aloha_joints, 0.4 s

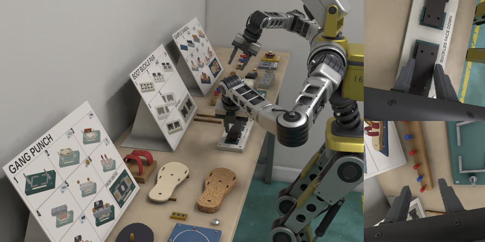R joints 93 63 -79 130 79 -90 -24, 407 -223 163, 39 0 -92, -92 -1 -39, 47. L joints 33 69 -36 126 -87 80 -43, 336 213 57, 0 -43 -90, -100 0 0, 33. Torso joints 389. Base. Camera 77 1832 766, 24 -89 -38, -96 -27 1
[0.581, 1.213, -0.632, 2.203, -1.523, 1.403, -0.753, 0.30, 1.627, 1.100, -1.386, 2.273, 1.374, -1.577, -0.418, 0.43, 0.389, 0.000, 0.000, 0.000]

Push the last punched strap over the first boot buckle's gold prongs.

[0.583, 1.188, -0.648, 2.205, -1.550, 1.404, -0.735, 0.00, 1.627, 1.100, -1.386, 2.273, 1.374, -1.577, -0.419, 0.43, 0.389, 0.000, 0.000, 0.000]
